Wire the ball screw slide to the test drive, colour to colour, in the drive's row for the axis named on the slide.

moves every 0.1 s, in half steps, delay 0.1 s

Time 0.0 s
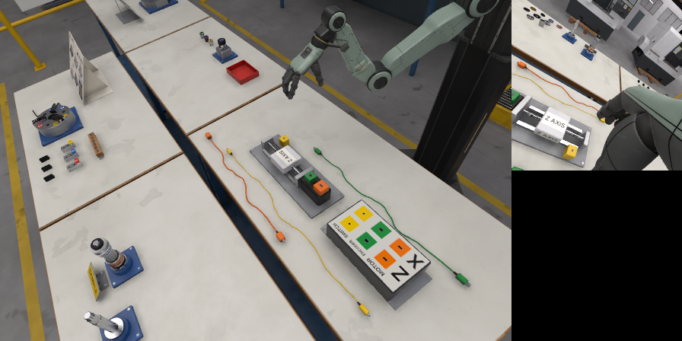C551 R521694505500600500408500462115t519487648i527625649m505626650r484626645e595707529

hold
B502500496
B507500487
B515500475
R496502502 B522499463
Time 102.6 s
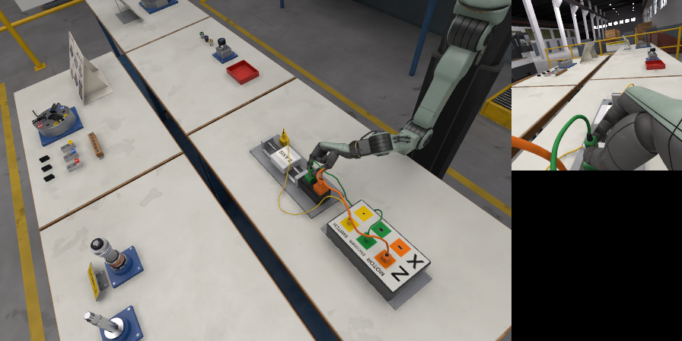C551 R521738439436570468447491585002t522542648i521572651m508554576r486552567e631750481

R500482503496500496500t501521493i504476491m500501500
Rt502514496i500484495m500501499
R500498500t504509497i498489496
Rt505511497
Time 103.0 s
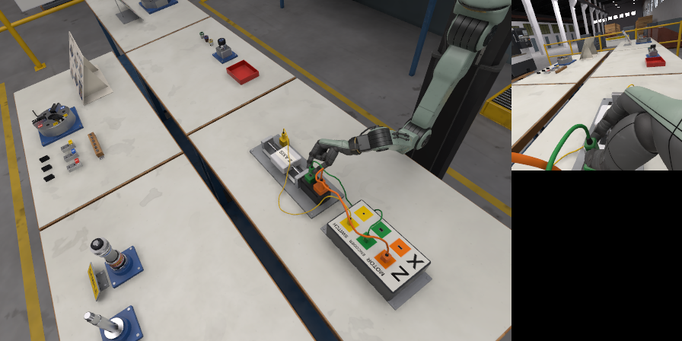C551 R521736439438570466447494585003t518540648i522571651m508554575r486552567e629749480

Ri501489497m500500501
Ri501490497
R500502503497502497500
R499504504493506493500
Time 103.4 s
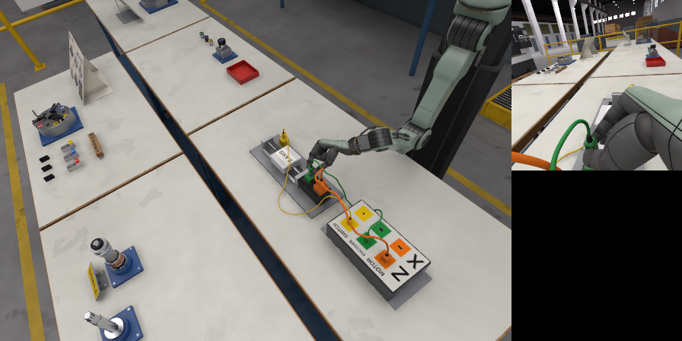C551 R521736439438571466447495585004t521540648i521572651m508554575r486552567e629749480

R497504503494506495500t502511497
R499508501497502497500
R500510500
R500510500
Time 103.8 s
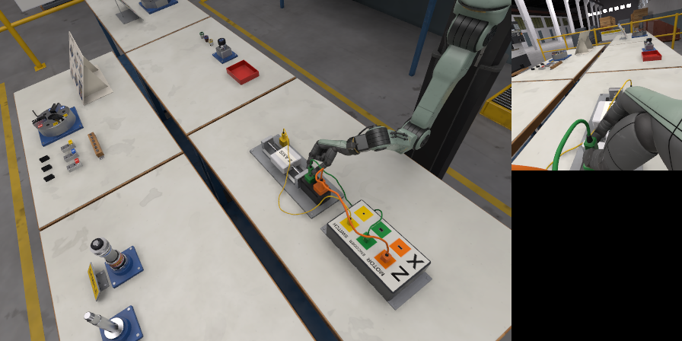C551 R521737440439571465450500586004t521540648i521572651m508554576r486552567e628748480

R500510500
R500510500
R500510500
Rt501512496i502487496
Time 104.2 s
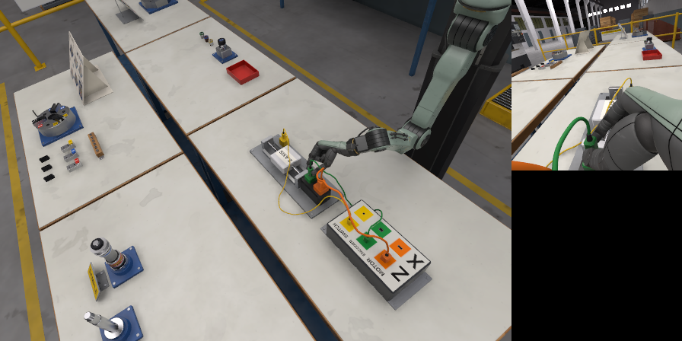C551 R521739440439571465450500586004t523540648i521572651m508554576r486552567e629749481

Rt501514496i503485495
Rt501516495i503483494
Rt500517494i503481493
R501504498t500520493i503478492
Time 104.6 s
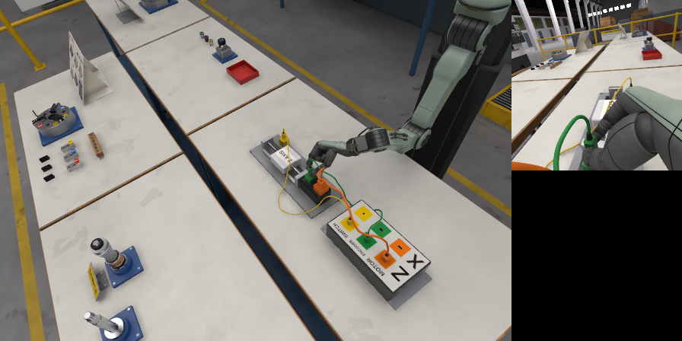C551 R521739440439571465450500586003t523541648i522572651m508555576r486552567e629749481

R501496498
R500490497
R498482499t501516495i503482494
R500482500t501510498i502488497
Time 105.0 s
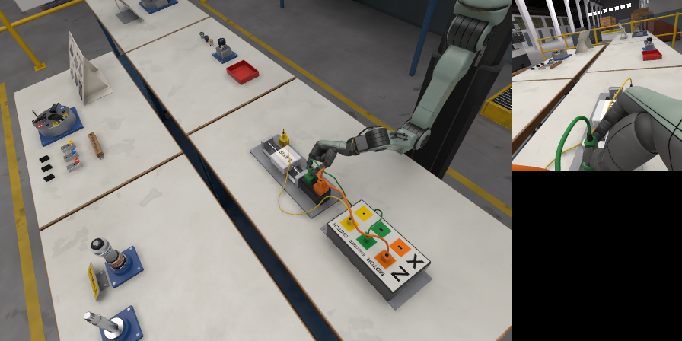C551 R521738440439571465449500586003t522541648i521572651m508555576r486552567e629749480

R501490501t501509497i502489497
R500496500
hold
hold
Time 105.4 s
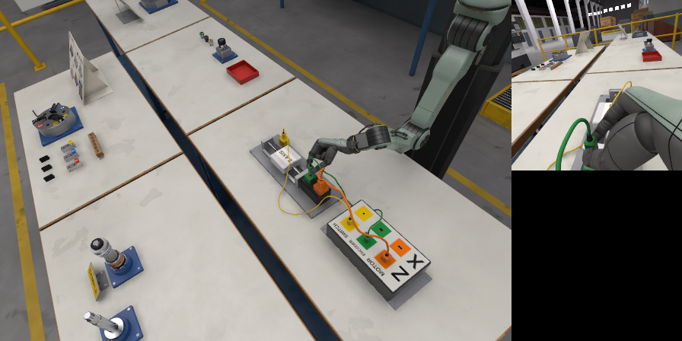C551 R521735440439571465449500586004t522540648i521572651m508555576r486552567e628748480

R501504499504498501500
R501506499507494504500
R500506500507494504500
R500506500506496502500
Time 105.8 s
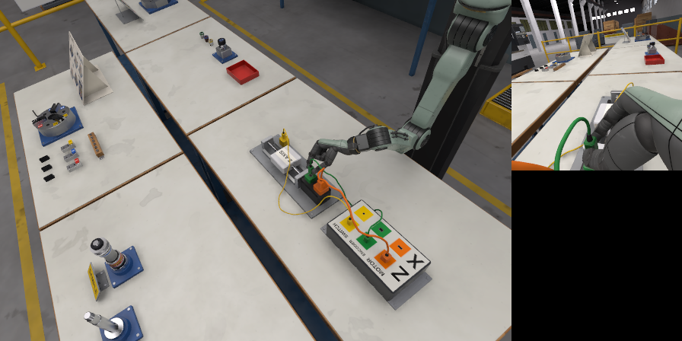C551 R521736439439572466447496585004t522540648i521572651m508555576r486552567e628748480

R500510500
R500512500
R500510500500498500500
R500508500
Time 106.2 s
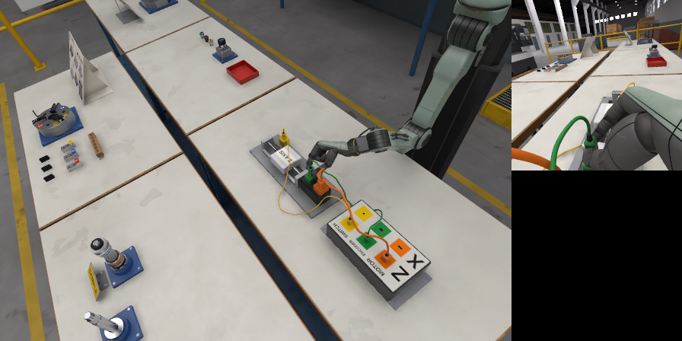C551 R521739439439572466446494584004t522540648i521572651m508555576r486552567e630749481

R500510500500500500500
R500514500t500512497i501487496
Rt500514496i502485495
Rt499515495i502483494
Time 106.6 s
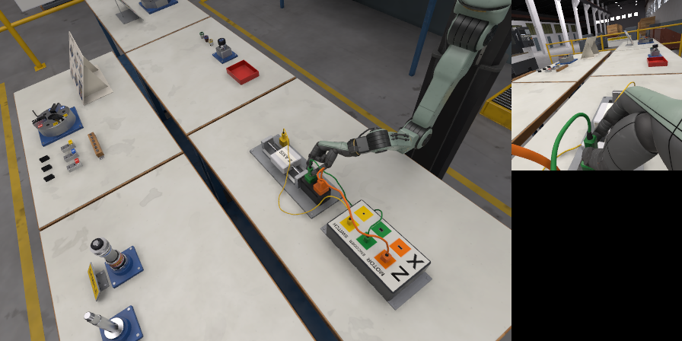C551 R521739440439571466446493584003t524542648i521573651m508555576r486552567e631750482

Rt499516495i503480493
Rt499518494i504478492
R500512497503500500500t500523491i505472489r500499501
R501518493513494506500t502536484i508460481m500499501
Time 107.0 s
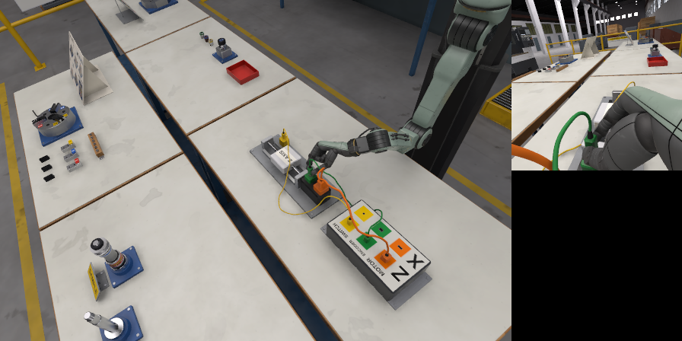C551 R521739440438571466446493584002t524542648i521573651m508555576r486552567e631750482

R502524489522488511500t502540480i509455477
R504524490517492507500i509455476
Rt500537481i510453474m500500499
R498522493
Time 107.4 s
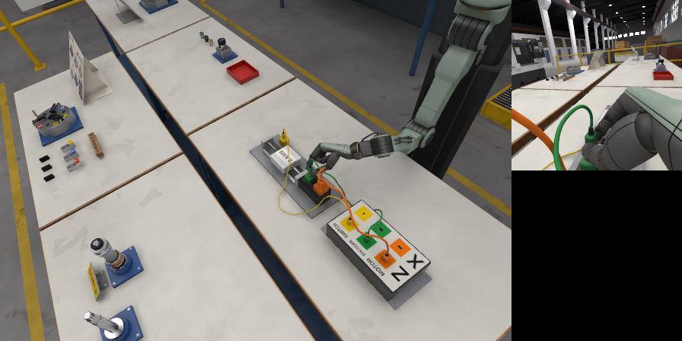C551 R521740439435570470443480580000t527547646i521576652m509554577r486551568e634751484

Rt498534483
hold
R500516494t497527487i509454478r500501499
R498510496498500496500t496522490i508458482
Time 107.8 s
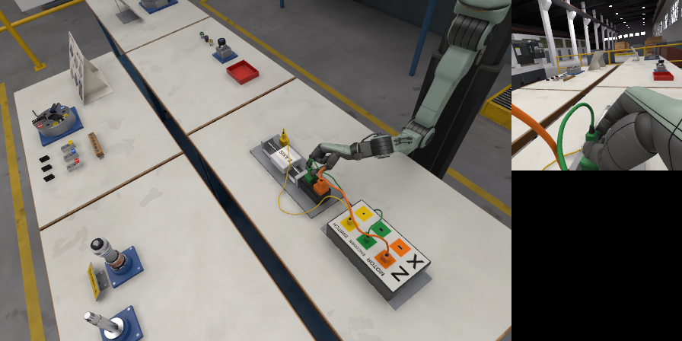C551 R521740439435570470443480579000t527549646i520577651m509554576r486551568e634751484

R498502496497500495500t495518493i507462485
R498492499495502493500t495517494i506465487
R498486499495502493500t496518493i505468488
R500484500496502496500t498519493i504473490
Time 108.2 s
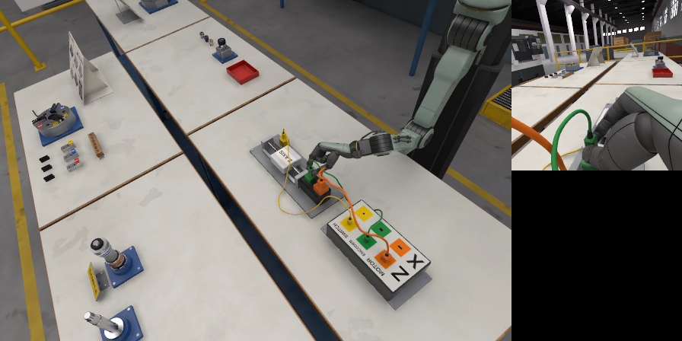C551 R521739439437571469443484581002t523542648i523572651m509554575r486552567e633751483

R499484501t502514495i498483494
R500492503499500499500t508508498i493490496
Ri501490497
Rt505512497i501491497
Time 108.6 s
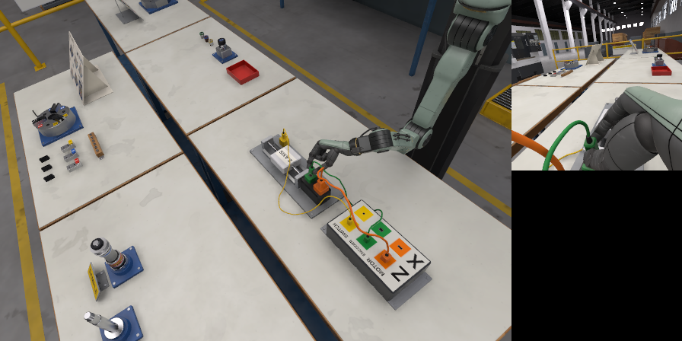C551 R521736439438571468443487581004t522539649i521571651m509554575r486552567e631750482

hold
hold
R499500501
R497502503497502500500
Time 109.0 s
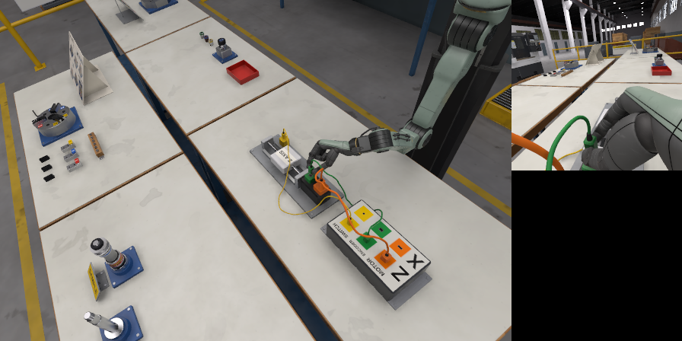C551 R521736439438571468443487581003t524540649i521572651m509554575r486552567e631750482

R497504503
R497504503499502502500
R500506503
R502510501
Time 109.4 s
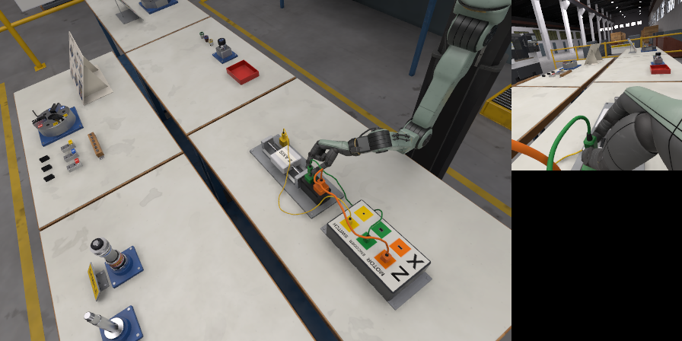C551 R520737440437570468444488582003t524540649i521572651m509554575r486552567e631750482

R500510500
R500510500
R500510500
R500512500t501512496
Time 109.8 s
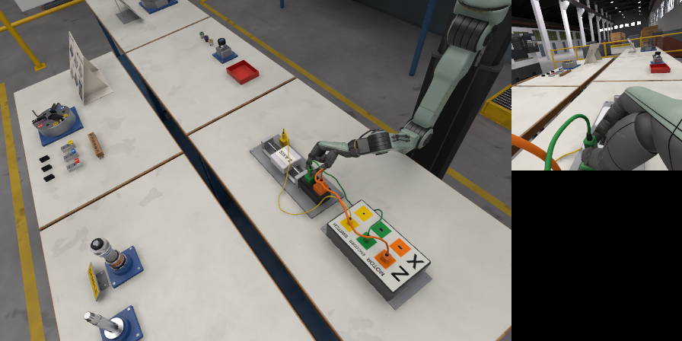C551 R520739440437570468444488582003t524540649i521572651m509554575r486552567e632750483

Rt502515496i502488497
R498510499t501517495i502486496
Rt501518494i503483495
Rt500518493i503480493
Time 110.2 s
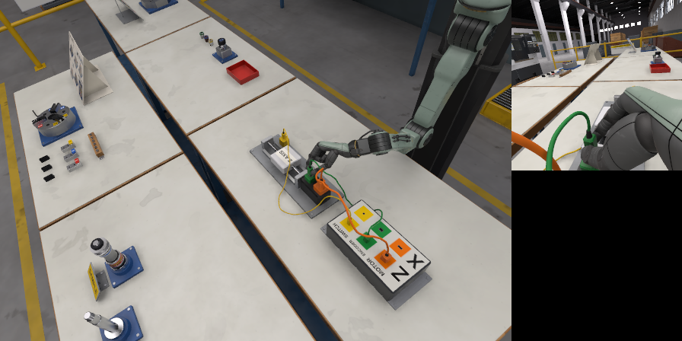C551 R521739440436570468444487582002t526542648i521573651m509554575r486552567e632750483

Rt501522491i504476491r500499501
R500514497504494501500t502534484i507464483m500500501
R501522496509486505500t503541479i509457478
R501522496507488504500t502541478
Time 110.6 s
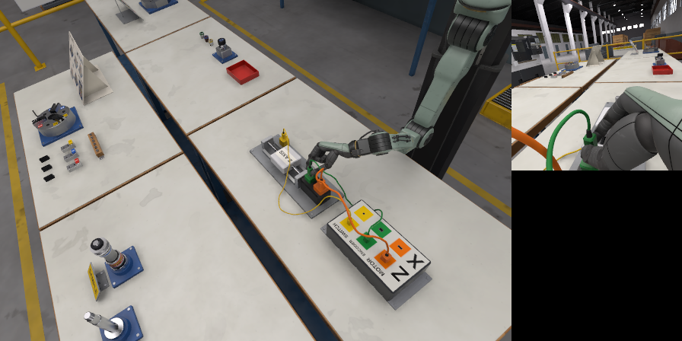C551 R521740440436569467442484580001t527543648i521573651m509554576r486551568e633751484

Rt498539480i509454475
R498520493
R498520493501500496500
hold
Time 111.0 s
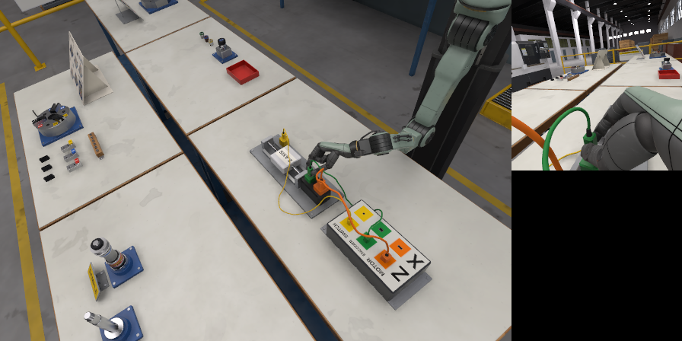C551 R521740440435569466440481578000t528544647i522573651m509554576r486551568e635752486

Rt498537482i508455476m500500499r500501499
R497514497t497531486i507460481
R497508497500500494500t496527489i506465485
R497498497497502495500t496524491i505468487
